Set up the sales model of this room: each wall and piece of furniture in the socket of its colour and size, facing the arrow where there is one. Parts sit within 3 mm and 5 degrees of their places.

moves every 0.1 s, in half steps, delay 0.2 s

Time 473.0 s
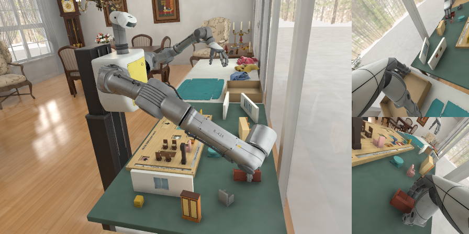C524 R557648432500600500515500599047t513518634i525582635m507581635r489544571e480566424 L567595665500600500429500570104t509510633i525388635m507387635r489387631e477583710

Rt501504500i500495500m500495500
Ri500495500
Rt500499500i500495500m500499500
Rt500506499i500497499m500498499
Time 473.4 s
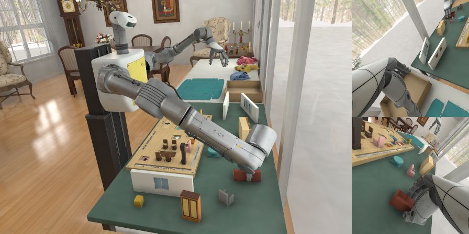C524 R557648432500600500515500599039t514522634i525576636m507577635r489544571e480566424 L567595665500600500429500570104t509510633i525388635m507387635r489387631e477583710

Rt501518496i499493498m500493497r500500497
Rt503529493i499489497m500488496
R496488501t502528492i498487497m499488496r500500497
R497470503500498500500t502528493i498486497m499486496r500500497
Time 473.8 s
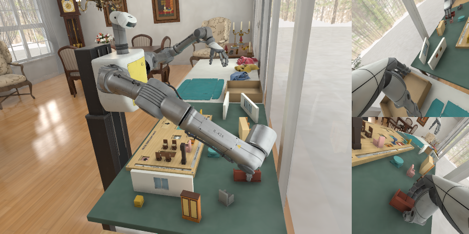C524 R557648432500600500515500599036t514524634i526576635m507576635r489544568e480566424 L567595665500600500429500570104t509510633i525388635m507387635r489387631e477583710

R489450525500490500500t502527492r500500497
R475436554500478500500t502527492r500500497
R464428583500466500500t502528492i499486496r500501497
R457432602503458501500t502528492r500501497
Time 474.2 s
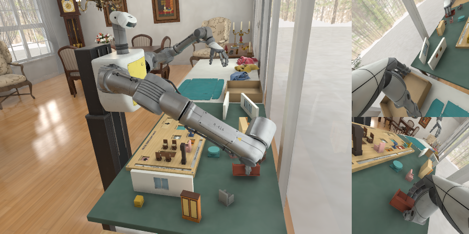C524 R555639437500600500507500600035t514524634i525576636m506576635r489544565e478558423 L567595665500600500429500570104t509510633i525388635m507387635r489387631e477583710

R455446609503456501500t502528492r500501497
R456462605501456502500t502528492
R453478608501454502500t502528492r500501498
R449492617503450501500t502528492e533478529
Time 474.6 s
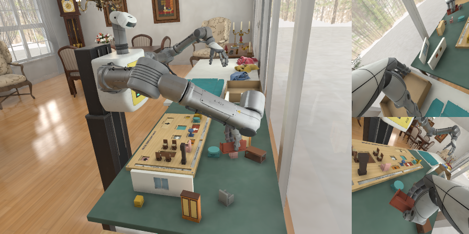C524 R545627462500600499472501596035t514524634i526575635m507576635r489545561e477547424 L567595665500600500429500570104t509510633i525388635m507387635r489387631e477583710

R446498625503448501500t502528492r500502499
R447500628503448501500t502528492
R447500628503446503500t502528492
R445502629501446504500t502528492
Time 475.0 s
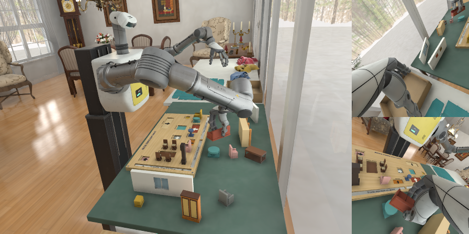C524 R535627488500600500439500579035t514524634i526575635m507576635r489547560e484543431 L567595665500600500429500570104t509510633i525388635m507387635r489387631e477583710

R445502629501446502500t502528492
R445500629503446501500t502528492e568494581
R448504620503450501500t502528492
R453510610503454501500t502528492
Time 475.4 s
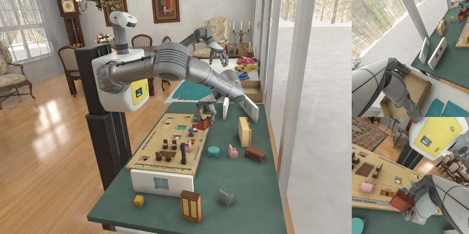C524 R525627512499600500415499553035t514524634i526575635m507576635r489547560e498541445 L567595665500600500429500570104t509510633i525388635m507387635r489387631e477583710

R462528586503464501500t502528492
R474552555502478499500t502528492
R484560528502488499500t502528492
R491552511t502528492
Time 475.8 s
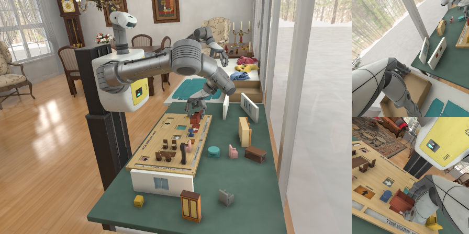C524 R517636532499600500404499528035t514524634i526575635m507576635r489547560e509545461 L567595665500600500429500570104t509510633i525388635m507387635r489387631e477583710

R497532503500498500500t502528492
Rt501528492
Rt501528492
Rt501528492
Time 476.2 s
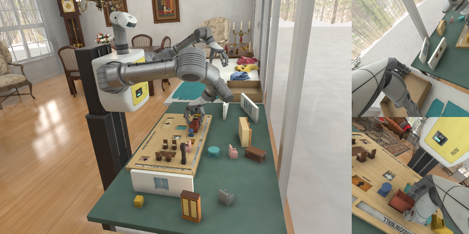C524 R516642533498600500403498526035t514524634i526575635m507576635r489547560e511551464 L567595665500600500429500570104t509510633i525388635m507387635r489387631e477583710

Rt501528492
Rt501528492
R497500499t501528492
R496504499501500497500t501528492
R496508499503502495500t501528492
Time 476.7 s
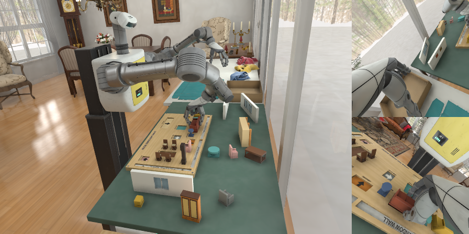C524 R516642533498600500403498526035t514524634i526575635m507576635r489547560e511551464 L567595665500600500429500570104t509510633i525388635m506387635r489387631e477583710

R496508499t501528492
R497508499t501528491
R497510499t501528491
R497510499t501528492
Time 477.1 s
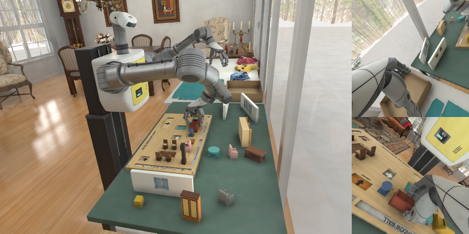C524 R516644533501600501404500527035t514524634i526575635m507576635r489547560e511551463 L567595665500600500429500570104t509510633i525388635m507387635r489387631e477583710

Rt501528492
Rt501528492
Rt501528492
Rt501528492
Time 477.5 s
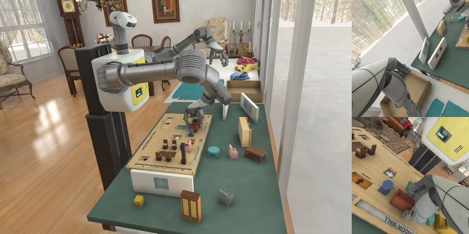C524 R516645533500600501404500527035t514524634i526575635m507575635r489547560e511552463 L567595665500600500429500570104t509510633i525388635m507387635r489387631e477583710

R497498499t501528492
Rt501528492
Rt501528492
Rt501528492
Rt501525493i499488497m500488496
R497500499t500512498i499495499m500494498
Rt500499500i499500500m499500500
Ri500501500m500501500
R500502500m500501500
Rt500500499i500501500m500501500
Rt500499500i500502500m500502500
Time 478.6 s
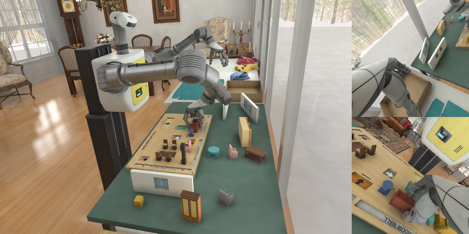C524 R516645533501600501404500527039t514522634i526577635m507577635r489547560e511552463 L567595665500600500429500570104t509510633i525388635m507387635r489387631e477583710

R497498499t499495500i500506500m500506500r500499502
Rr500498505
R497484499t500498500m500503500r500499506
R497468499r500499506
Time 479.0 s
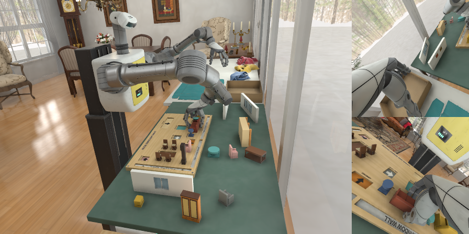C524 R516645533500600501404500527048t513518634i526582635m507582635r489546562e511552463 L567595665500600500429500570104t509510633i525388635m507387635r489387631e477583710

R498448494r500499505
R498432488500498500500r500498504
R501438464500492500500r500499503
R506456429500484500500
